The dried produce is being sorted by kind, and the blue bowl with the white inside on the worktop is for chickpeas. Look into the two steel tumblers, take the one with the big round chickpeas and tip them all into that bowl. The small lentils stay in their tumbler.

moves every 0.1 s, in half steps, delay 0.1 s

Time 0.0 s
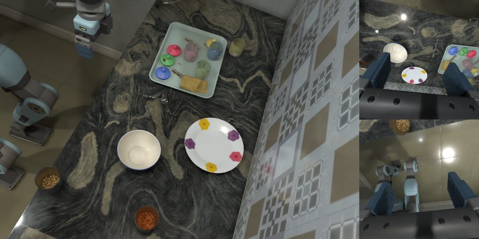C560 R407675321500600500466500406094e327650264 L464665400500600500533500594094e450605499

hold
L497504495498496502500
L493512485495492507500
L488520474493486514500
L482528463492480520500
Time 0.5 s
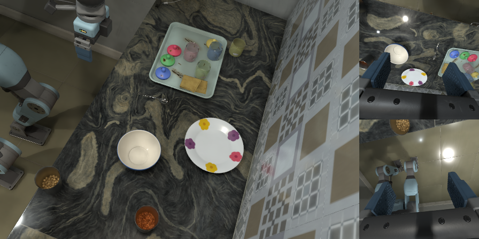C560 R407675321500600500466500406094e327650264 L463667398496600498529503596094e450606498

L479536458489478523500
L478538456487476523500
L480536455487476523500
L478534456489476525500e510536479
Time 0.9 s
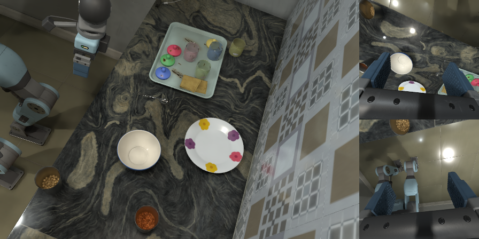C560 R407675321500600500466500406094e327650264 L458674389480597487510515598094e453615494

L478536454489476525500
L480536453487476523500
L480536455487474523500
L480536457487474523500
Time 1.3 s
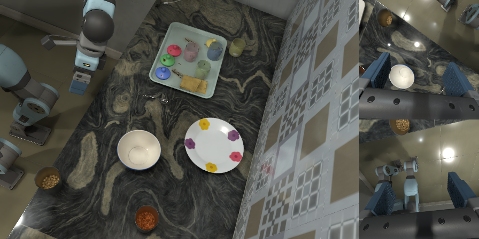C560 R407675321500600500466500406094e327650264 L453682379466590474488523597094e456624489

L480536457487476523500
L480538455487476525500
L482538455489476525500e504546489
L484538456489474523500
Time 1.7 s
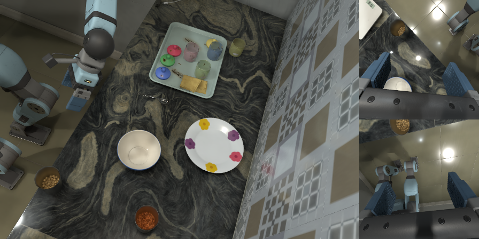C560 R407675321500600500466500406094e327650264 L449690369456580459465527590094e458635486

L483538459487474523500
L481536459487476523500
L483538459487476523500
L485540458487476523500
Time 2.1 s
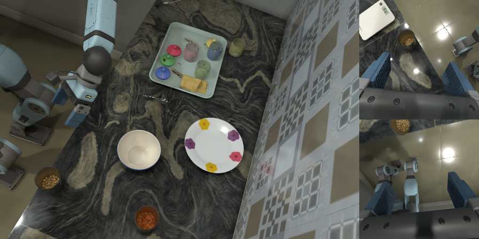C560 R407675321500600500466500406094e327650264 L445699360452567444444526579094e458647484

L487540460489474523500
L488540462489474525500
L486542464487476525500
L486544464487476523500
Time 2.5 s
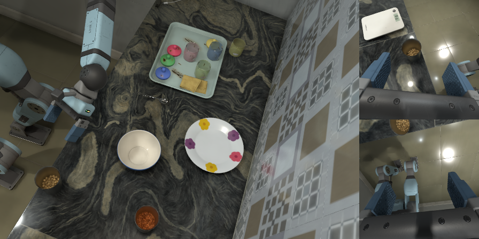C560 R407675321500600500466500406094e327650264 L442708351453552429426520564094e457660481

L488544466487474523500
L491544467487474523500
L492544471489476523500
L492546473489476523500
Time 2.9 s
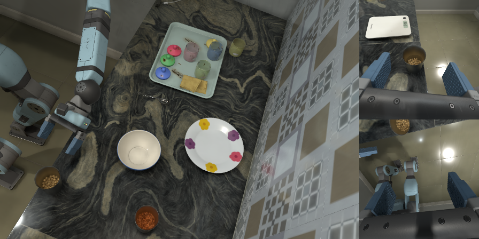C560 R407675321500600500466500406094e327650264 L439718343459537416412510547094e454677480

L495540477490480519500
L497532484493484514500
L498518492496490509500
L500508498
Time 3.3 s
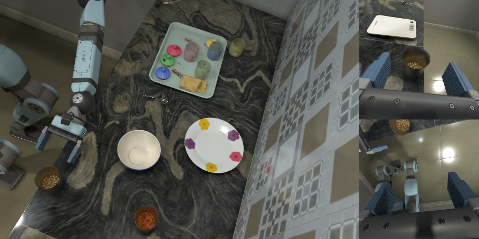C560 R407675321500600500466500406094e327650264 L438726339467527409406500534094e448691478

hold
hold
L500502500
L499516494
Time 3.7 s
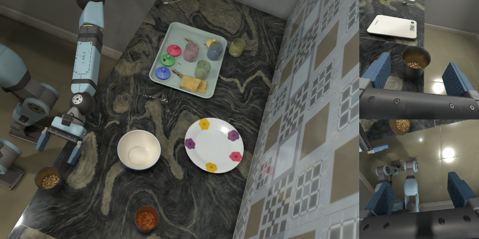C560 R407675321500600500466500406094e327650264 L438726339468526409406500534094e447693478

L495532485
L490550473e473534469
L490560465e465540461
L488558462e462540455
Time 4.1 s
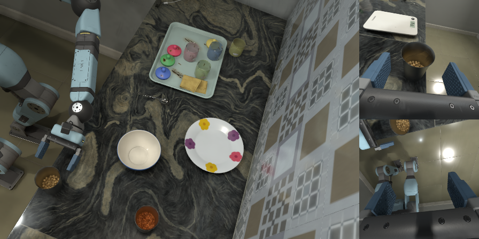C560 R407675321500600500466500406094e327650264 L437735334467526409406500534094e444698475

L488552462e462536455
L488540466e467526460
L489530470e472516465
L493518477e480508474
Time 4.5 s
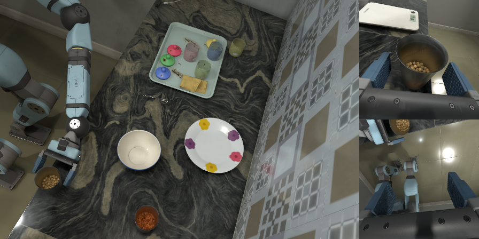C560 R407675321500600500466500406094e327650264 L434745326467526409406500534094e435706465

L494510483e486506481
L496506491e492502490
Le498500498
hold
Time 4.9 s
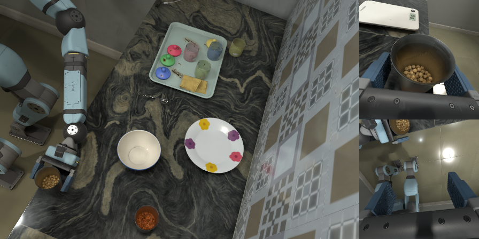C560 R407675321500600500466500406094e327650264 L433747323467526409406500534094e431708460

L502500502500500500460
L502500500500500500460
L500500500500500500460
L498500500500500500460
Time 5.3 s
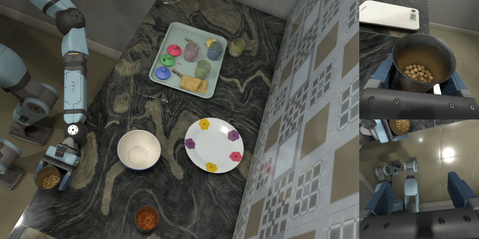C560 R407675321500600500466500406094e327650264 L433747323468526409406500534066e431708460

L500500500500500500490
L500500500500500500490
L500500500500500500490
hold
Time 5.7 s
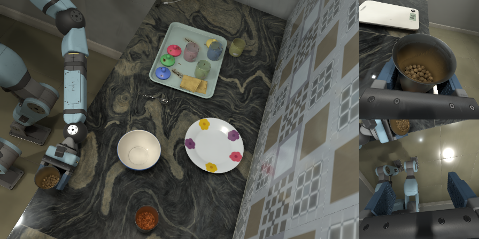C560 R407675321500600500466500406094e327650264 L433747323467526409406500534065e431708460

hold
hold
hold
L500478500
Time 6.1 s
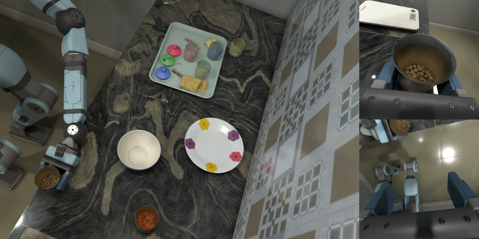C560 R407675321500600500466500406094e327650264 L433747323467526409406500534065e431708460

L504452501
L524432509500496498500
L547428518499494496500
L572446529498492492500
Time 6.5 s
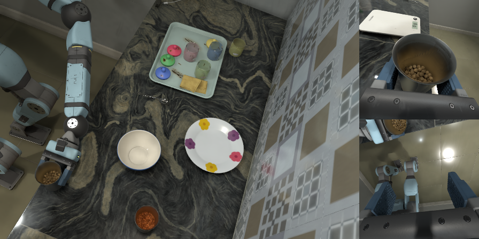C560 R407675321500600500466500406094e327650264 L436736325470527408405501532065e437702463

L590466536499490486500
L599478540501490484500
L601480540500490482500e525470529
L601478540500488480500
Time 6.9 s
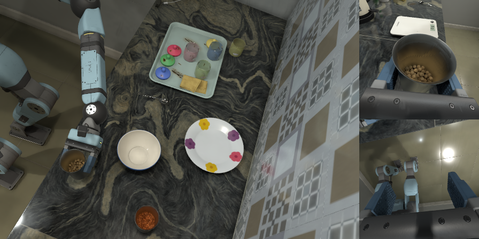C560 R407675321500600500466500406094e327650264 L456729332479529407404511525065e444694470

L599478540502488479500
L599478540501488477500
L599480542503490475500
L602484543504490472500
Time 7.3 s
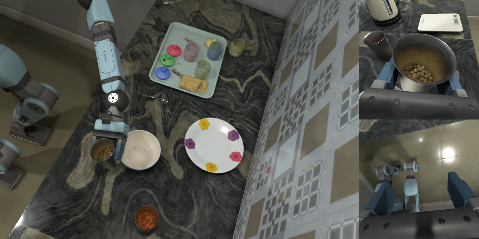C560 R407675321500600500466500406094e327650264 L479724341493532405405528516065e449688476

L599488542504488471500
L597494542505488468500
L595498543507490466500
L589500540507490466500
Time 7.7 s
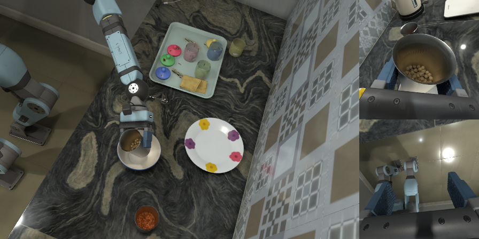C560 R407675321500600500466500406094e327650264 L501722350508535407413549511065e451685480

L577502534507490466500
L566504531508492463500
L555504527508494463500
L543506521509494465500
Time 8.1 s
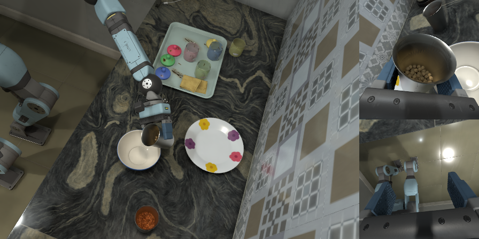C560 R407675321500600500466500406094e327650264 L518723358524536410429570509065e451685480

L532506516509494465500
L518506508508498472500
L507504505506500480500
L502502502504498489500
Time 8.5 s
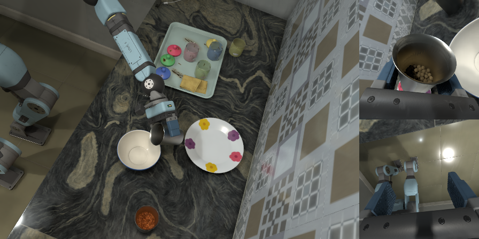C560 R407675321500600500466500406094e327650264 L524724361534534413447584512065e450686480

L500500500
L498498500500500500500
L500498500
hold
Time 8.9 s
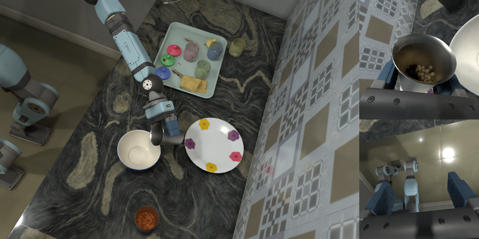C560 R407675321500600500466500406094e327650264 L524724361536534413450585513065e451686480

hold
hold
hold
hold
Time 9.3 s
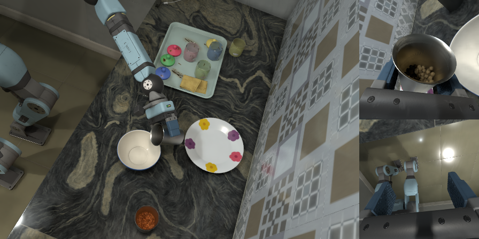C560 R407675321500600500466500406094e327650264 L524724361536534413449585513065e451686480

hold
hold
hold
hold
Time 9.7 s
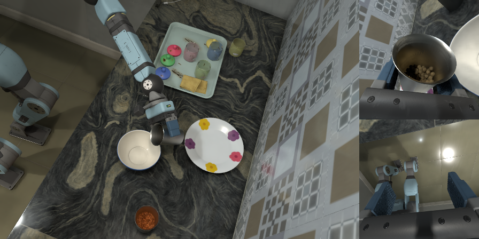C560 R407675321500600500466500406094e327650264 L524724361536534413449585513065e451686480

hold
L498500500502500491500
L498502498506500480500
L496504499507500474500
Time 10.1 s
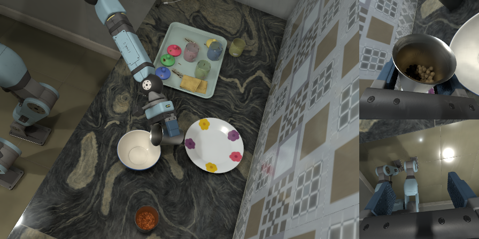C560 R407675321500600500466500406094e327650264 L524724361538534414454587514065e451686481

L494504499508500470500
L496502499509500467500
L493500497511500467500
L491504498511500467500e513454493
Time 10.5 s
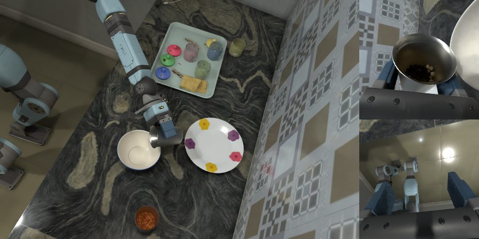C560 R408675321500600500466500406094e327650264 L522725360545529416475595520065e452683481

L494502499509500467500e510462488
L491504498508500472500
L493498497509500474500
L491500498509500476500
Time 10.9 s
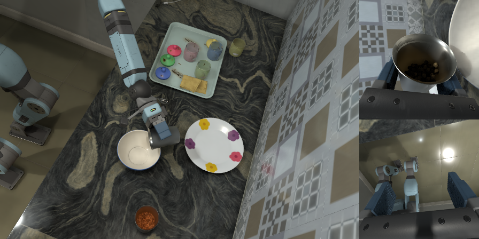C560 R408675321500600500466500406094e327650264 L521726360551523417498596526065e454674479

L491500498507500476500
L491500498505500476500
L491500498506500478500
L491500496507500478500
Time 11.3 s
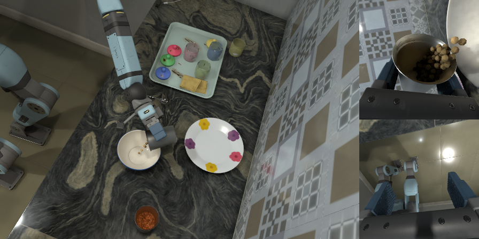C560 R407675321500600500466500406094e327650264 L519726360555518418516594531065e454670476

L491500496507500478500
L489498496506500478500
L491498498506500478500
L493498497504500481500
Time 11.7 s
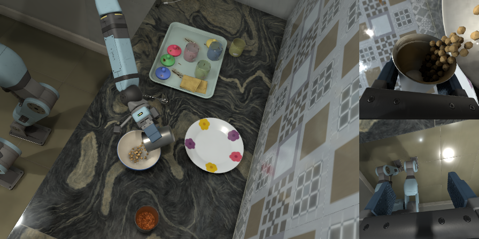C560 R407675321500600500466500406094e327650264 L517726359558512419532588536065e454669475

L494500499505500485500
hold
L498498498500500498500
hold
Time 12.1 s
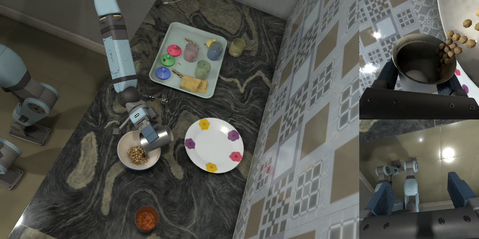C560 R407675321500600500466500406094e327650264 L516726359559509419539584538065e454669474

L500500500
hold
hold
hold
